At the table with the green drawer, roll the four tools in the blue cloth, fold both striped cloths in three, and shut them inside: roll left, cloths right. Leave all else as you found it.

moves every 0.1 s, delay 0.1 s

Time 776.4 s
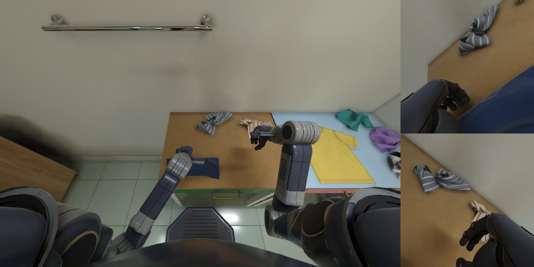C555 R564631322496599489499511599018t515530624i524563625m506563626r490541566l479539560e569634249 L489661316500600500500500400066t515494624i521413625m504413625r487413622l473410609e445635228 E500554

L500511499
L500508499
L500506499
L500503499
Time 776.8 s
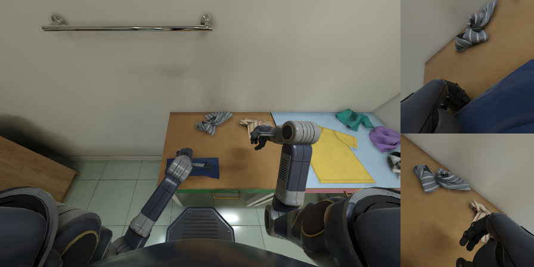C555 R564631322496599489499511599018t515530624i524563625m506563626r490541566l479539560e569634249 L489666316500600501500501400066t515494624i521413625m504413625r487413622l473410609e445634226 E500554

hold
hold
hold
hold
hold
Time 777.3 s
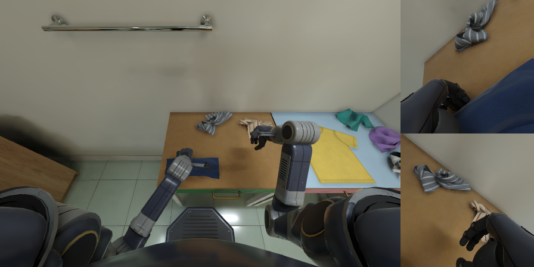C555 R564631322496599489499511599018t515530624i524563625m506563626r490541566l479539560e569634249 L489666316500600500500500400066t515494624i521413625m504413625r487413622l473410609e445634226 E500554

Lt500492500i500507500m500507500r500506500l500506500
Lt500486500i500512500m500512500r500512500l500511500
Li500512500m500512500r500512500l500511500
Lt501488500i500512500m500512500r500512500l499511500
Lt501501500i500505500m500505500r500506500l500505500
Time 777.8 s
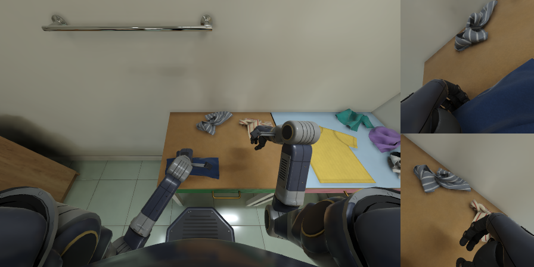C555 R564631322496599489499511599018t515530624i524563625m506563626r490541566l479539560e569634250 L489666316500600500500500400052t514488624i521422626m504421625r487421622l473419609e445634227 E500554

Li500506500m500499500r500500499l500504500
Lt501494500i500503499m500501499r501502499l500503500
Lt501489500i500505499m500502500
Lr500501500
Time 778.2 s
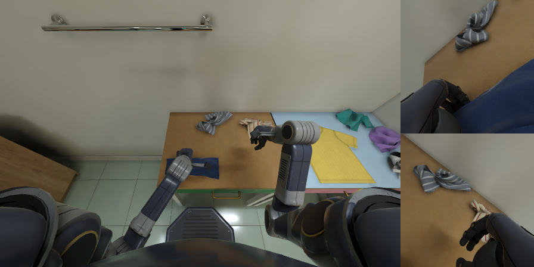C555 R564631322496599489499511599018t515530624i524563625m506563626r490541566l479539560e569634249 L489666316500600501500501400050t514490624i521425626m504425625r487426622l473427609e445634226 E500554

hold
Lm500503499l500501500
Lt501490499i500506499
hold
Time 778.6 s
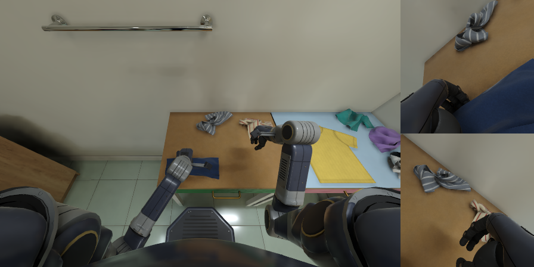C555 R564631322496599489499511599018t515530624i524563625m506563626r490541566l479539560e569634249 L489666316500600500500500400049t515489624i521425626m504426626r487426622l472429609e445634227 E500554

hold
hold
hold
hold
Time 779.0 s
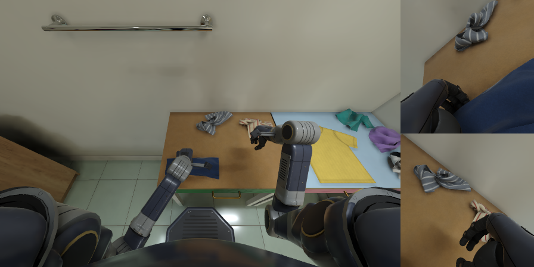C555 R564631322496599489499511599018t515530624i524563625m506563626r490541566l479539560e569634249 L489666316500600501500501400048t515489624i521425626m504426625r487426622l472430609e445634226 E500554

hold
hold
hold
hold
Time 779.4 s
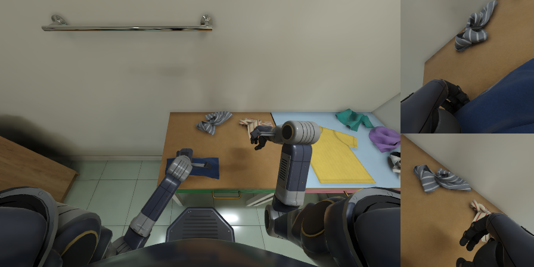C555 R564631322496599489499511599018t515530624i524563625m506563626r490541566l479539560e569634249 L489666316500600501500501400048t515489624i521425626m504426625r487426622l472430609e445634226 E500554

hold
hold
hold
hold
hold
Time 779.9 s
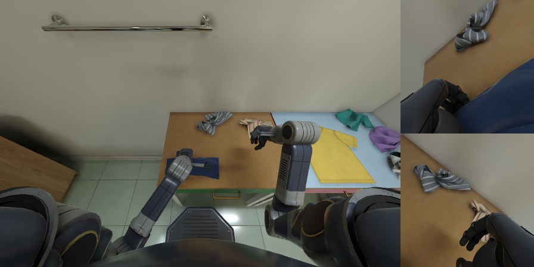C555 R564631322496599489499511599018t515530624i524563625m506563626r490541566l479539560e569634249 L489666316500600501500501400048t515489624i521425626m504426625r487426622l472430609e445634226 E500554

hold
hold
hold
hold
L499501499
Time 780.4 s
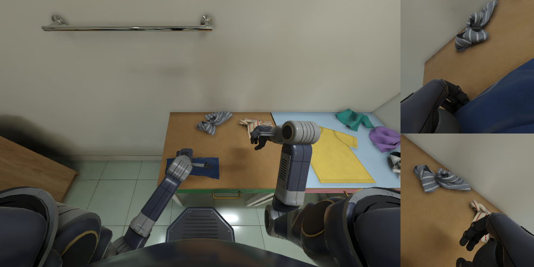C555 R564631322496599489499511599018t515530624i524563625m506563626r490541566l479539560e569634249 L489666316500600501500501400048t515489624i521425625m504426625r487426622l472430609e445634226 E500554

L499499499
L500497499
L500496499
L500496499
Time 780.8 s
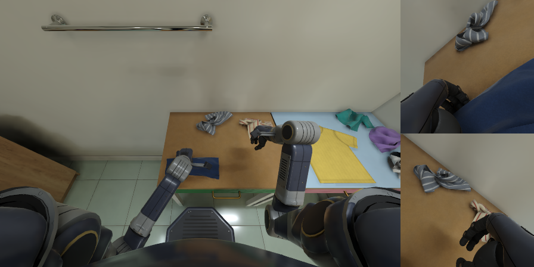C555 R564631322496599489499511599018t515530624i524563625m506563626r490541566l479539560e569634249 L489665316500600500500500400048t515489624i521425625m504426625r487426622l472430609e445634226 E500554

L500495499
L500495499
L500495499
L499495499t500492500m500503500r500501500l500501500
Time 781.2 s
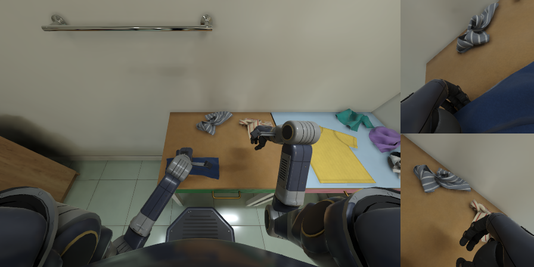C555 R564631322496599489499511599018t515530624i524563625m506563626r490541566l479539560e569634249 L489664316500600501500501400046t515487624i521425625m504427625r487427621l472430609e445635227 E500554

L499493500t500493500i500505500m500503500l500502500
L499492500t500495500i500504500m500503500l500503500
L500492500t500495500i500505500m500503500l500504500
L499492500t500495499i500505499m500504500r500501500l501504500
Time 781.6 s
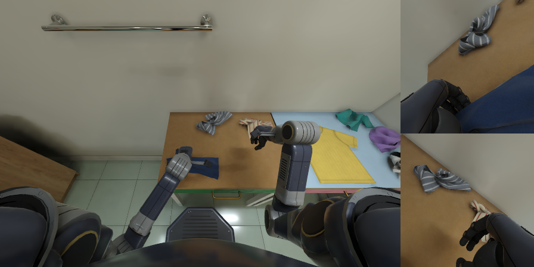C555 R564631322496599489499511599018t515530624i524563625m506563626r490541566l479539560e569634249 L488661316500600501500501400033t515478624i521431625m504430625r487428621l472432609e445635228 E500554

L499493500t500495499m500504500l501504500
L499495500i500504500m500504500l500503500
Lt500497500
Lt499502501i500495501m500497500r500502500l500493500
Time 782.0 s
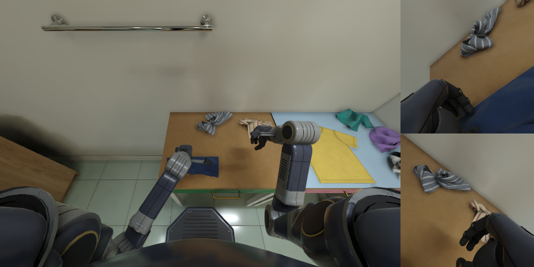C555 R564631322496599489499511599018t515530624i524563625m506563626r490541566l479539560e569634249 L488658316500600501500501400022t516473623i521437624m504435625r487429621l473437609e446635229 E500554

hold
hold
hold
R494501498t500498501i500502500m500502500 L497497499t500502500i500498500m500498500r500499500l500497500
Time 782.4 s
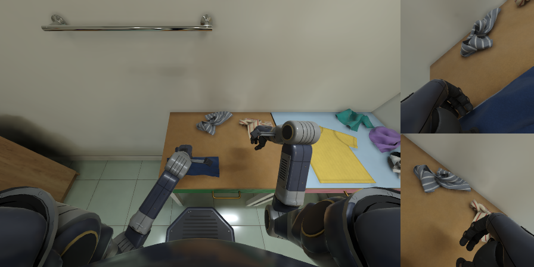C555 R564631322496599489499511599018t515530624i524563625m506563626r490541566l479539560e569634249 L488658316500600501500501400027t515474624i521432625m504432625r487431621l473430609e446635230 E500554

R488503497501500500500t500492501i500508500m500508500 L494494499t500503500i500497500m500496500r500497500l500496500
R480506495502500500500t500493500 L491491499500500499500
R473508494502500500500 L488489498
R470509494502500500500 L486489498500500499500
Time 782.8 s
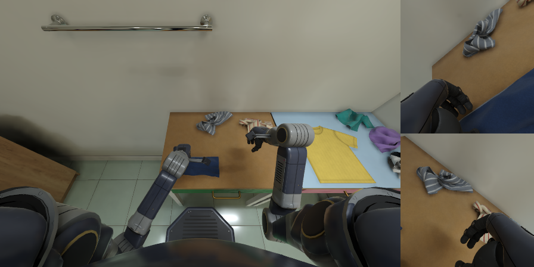C555 R561632321496599490500510600027t515526625i524568625m506568626r490541566l479539560e565635246 L487656316500600501500501400032t515477624i521430625m504430625r487429621l472427610e446635229 E500554

R470509494502500500500t500499500 L485490499500500499500
R471510494502500500500 L484493499
R471510494502500500500 L483496499
R471511494502500500500 L482498498500500499500
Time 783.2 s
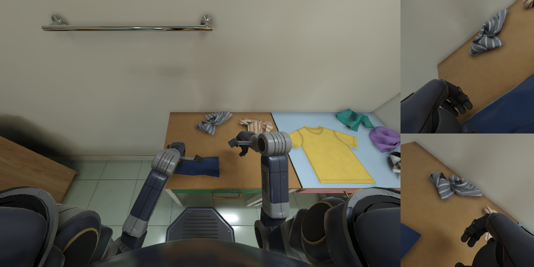C555 R546637319496600493499506600034t515522624i524571625m506571626r490541566l479539560e559636239 L480652316502600501500501400034t515477624i521429625m504428625r487428621l472426609e446635227 E500554

R472513494502500500500 L482499498
R473514494502500500500 L482498498
R473515494502500500500 L482498498
R473515494502500500500 L482498498
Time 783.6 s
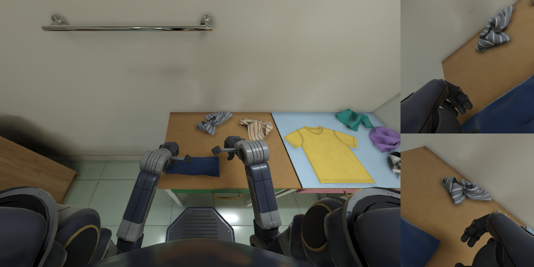C555 R534643317496600496500504600034t515522624i524571625m506571626r490541566l479539560e554635231 L472651315503600500500500400034t515477624i521429625m504428625r487428621l472426609e447634223 E500554

R474513495502500500500 L483499498500500499500
R480510496502500500500 L487499499
R487507497 L491499499
R493503498501500501500
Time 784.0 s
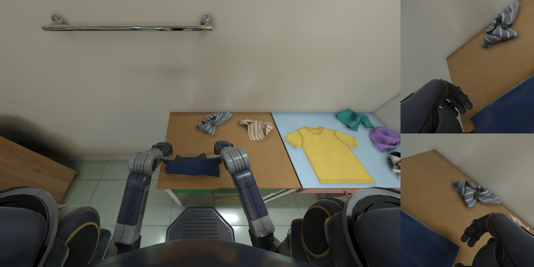C555 R523649315497600499500501600034t515522624i524571625m506571626r490541566l479539560e553635226 L465650315504600500500500400034t515477624i521429625m504428625r487428621l472426609e449633220 E500554

hold
hold
hold
hold
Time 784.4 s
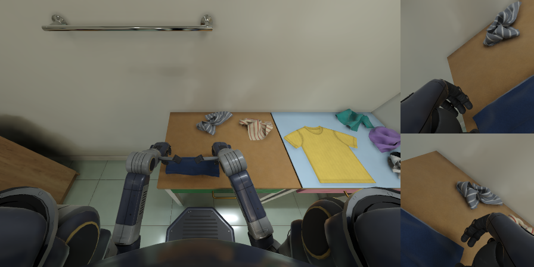C555 R521650315496600500500500600034t515522624i524571625m506571626r490541566l479539560e553634225 L464650315504600500500500400034t515477624i521429625m504428625r487428621l472426609e449633220 E500554

hold
hold
R501500499
L501499499
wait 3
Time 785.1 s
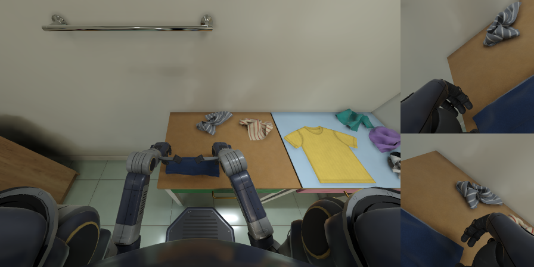C555 R521650315496600500500500600034t515522624i524571625m506571626r490541566l479539560e553634225 L464650315504600500500500400034t515477624i521429625m504428625r487428621l472426609e449633220 E500554

Lt500501500i500498500
Lt500508502i501490502m500495502r500506498l500501500
Lt500521502i501478502m501483502r501519487l503515495
Lt500529500i502474500m502473501r502530467l506532480
Lt501526497i502477497m502472499r502525454l506531462
Lr501511462l502518461
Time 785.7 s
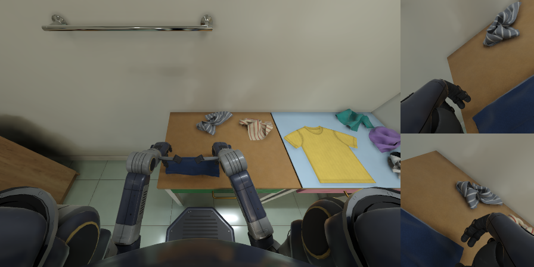C555 R521650315496600500500500600034t515522624i524571625m506571626r490541566l479539560e553634225 L464650315504600500500500400073t515497626i522407628m505412627r488449606l477444603e449633220 E500554

Lt500506498m501492498r501501479l502503473
Ll500500488
L500500499l500500496
Rt500501500i500499500m500499500 Lt500488501i500508500m500508500r500500499l500500498
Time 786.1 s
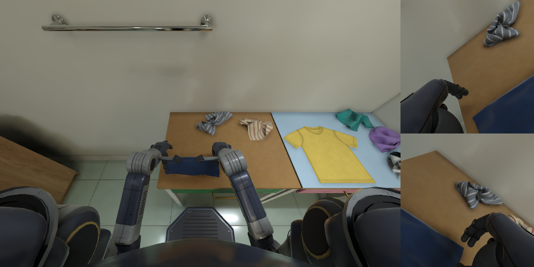C555 R521650315496600500500500600034t515522624i524571625m506571626r490541566l479539560e553634225 L464650315504600500500500400096t515512623i524397625m506394625r490460568l479461563e449633220 E500554

L500500499t500483501i500511500m500513500
R500501499 L500501499t500485501i500511500m500513500
R500503500 L500503499t500487500i500511500m500512500
R500503500 L500503499t500485500i500512500m500512500
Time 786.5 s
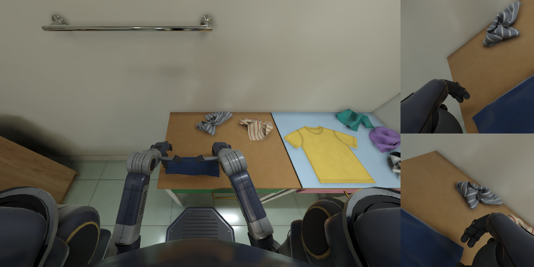C555 R521650315496600500500500600032t515523624i524570625m506570626r490541566l479539560e553634225 L464651315504600500500500400075t515497624i524407625m506406625r490460566l478461560e449633220 E500554

R501503500 L500503500t500486500i500511500m500512500
R501504500 L500504500t500488500i500511500m500512500
R500504499 L500504499t500491500i500512500m500512500
R500504499 L500504499t500502500i500501500m500501500
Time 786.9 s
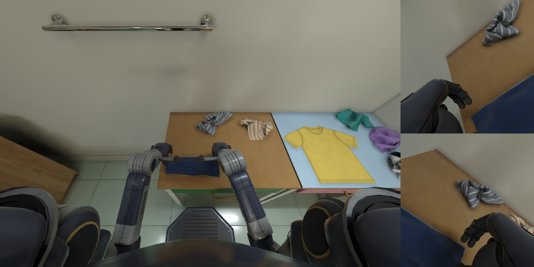C555 R522652315496600500500500600032t515523624i524570625m506570626r490541566l479539560e552634224 L464652315504600500500500400045t515481624i524421626m506421625r490460566l478461560e449633219 E500554

R500504500 L500504499t500497499i500502499m500502499r500500498l501499498
R500503500 L500503499t500499500i500504500m500503500r500500499l501500500
R500503500 L500503500t500497500i500505500
R501504500 L500504500t500498500i500504500m500504500r500500501l500500501
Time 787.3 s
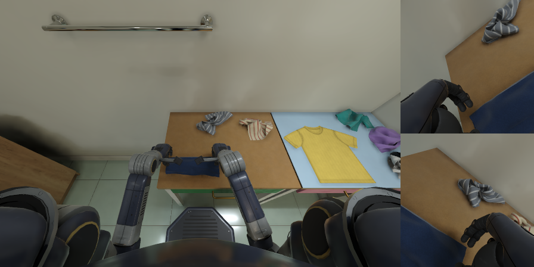C555 R521654315496600500500500600032t515523624i524570625m506570626r490541566l479539560e552634223 L464654315504600500500500400037t515478624i524426625m506425625r490460565l479461559e449633218 E500554

R501504500 L500504500i500501500m500501500
R500503500 L500504499t500494499i500503499m500502499r500500498l500499498
R500503500 L500503499t500499500i500501500m500501500r499500500l500500499
R500504500 L500503500t500496500i500503500m500503500r500500499l500500499
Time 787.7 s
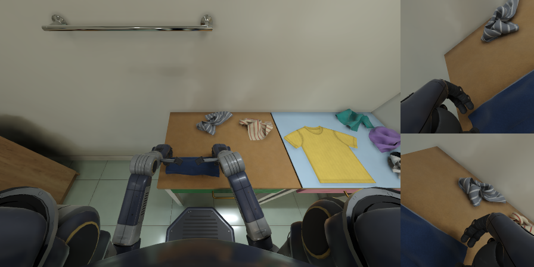C555 R522656316496600500500500600032t515523624i524570625m506570626r490541566l479539560e551634222 L464656316504600500500500400029t515474624i524431625m506430625r490460566l479461559e449632218 E500554

R500504500 L500503500t500501500i500499500m500500501r500500501l500500501
R500503500 L500504500t500502500i500499500
R500503500 L500504499r500500501
R500503499 L500503499
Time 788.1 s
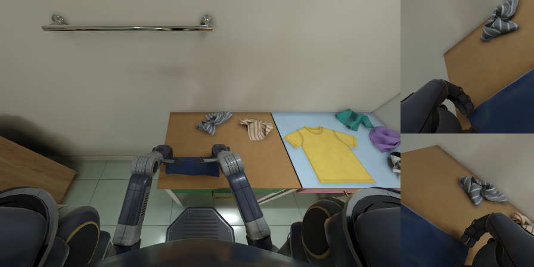C555 R522658316496600500500500600032t515523624i524570625m506570626r490541566l479539560e551634222 L464658316504600500500500400027t515473624i524432625m506431625r490460565l478461559e449632217 E500554

R500502499
L501500499
hold
hold
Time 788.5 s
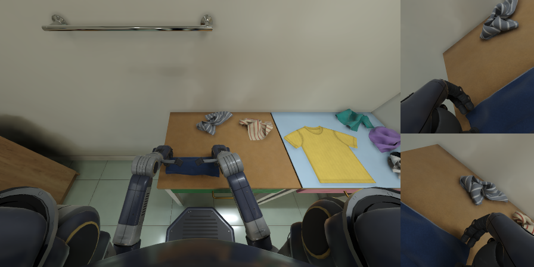C555 R521659316496600500500500600032t515523624i524570625m506570626r490541566l479539560e551634222 L464659316504600500500500400028t515475624i524432625m506431625r490460566l478461559e449632217 E500554

hold
R501501499 L500501499
R501504499e495499496 L500504499
R500506499 L500506499
R499507499 L500507499501500500500
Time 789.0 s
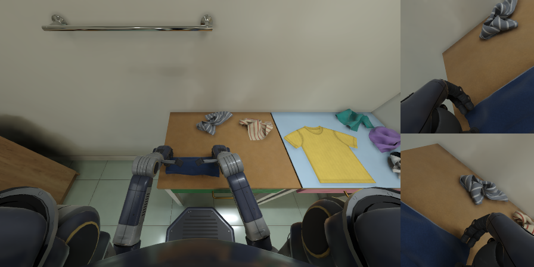C555 R522660316496600500500500600032t515523624i524570625m506570626r490541566l479539560e550633221 L464660316504600500500500400028t515475624i524432625m506431625r490460566l478461559e449632216 E500554

R500508499 L500508499
R500508499501500500500 L500508499
R500508499 L500508499
R500507499 L500508499
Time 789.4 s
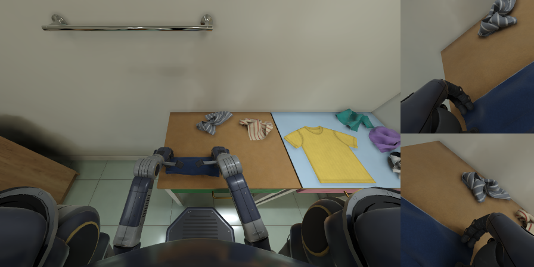C555 R522663316496600500500500600032t515523624i524570625m506570626r490541566l479539560e549633219 L464663316504600501500501400028t515475624i524432625m506431625r490460566l478461559e449631215 E500554

R500506499 L500506499
R500505499 L500504499
L500503499t500501501
hold
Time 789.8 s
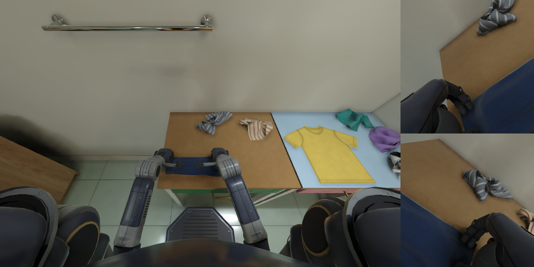C555 R521666317496600501500499600031t515524624i524570625m506570625r490541566l479539560e548632218 L464666316504600501500501400028t515475624i524432625m506431625r490460566l478461559e449631214 E500554

hold
Rm500501500
hold
hold
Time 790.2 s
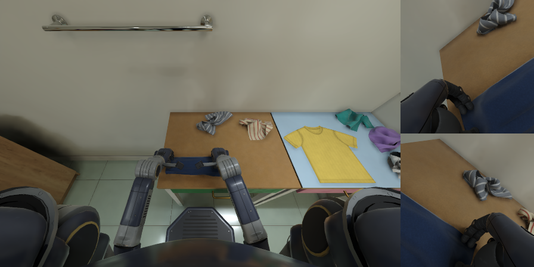C554 R521666317496600501500499600031t515524624i524570625m506570625r490541566l479539560e548632218 L464666316504600501500501400028t515475624i524432625m506431625r490460566l478461559e449631215 E500554

hold
Rt500498500
Rt500504500i500495500m500495500 Lt500495500i500504500m500505500
hold
